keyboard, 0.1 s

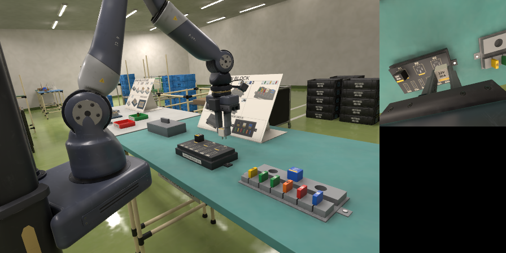R 96 215 726, 1 100 0, 59 -1 -81, 26. Base. Camera 1173, -2 25 97, 100 9 0

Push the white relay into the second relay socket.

> a11 f4 w15 x26
